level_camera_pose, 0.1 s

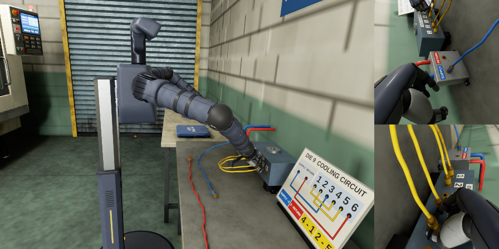R 389 520 1067, 67 74 5, -7 0 100, 11, tips 17 28 124, 16 63 125, 7 45 63, -10 43 56, -23 42 50. L 259 420 1579, 65 73 21, -32 1 95, 19, tips 15 -23 124, 15 -71 125, 7 -44 74, -10 -41 66, -22 -40 59. Base. Camera 1459, 1 27 96, 100 -3 0
R597630517567574505493500600011t500500500i500500500m500500500r500500500l500500500 L565605645565573521468501595019t500500500i500500500m500500500r500500500l500500500 B500500500

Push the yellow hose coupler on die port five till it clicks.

R592630516567574505493500600012t499499500i499501500m500498503r500498503l501498502
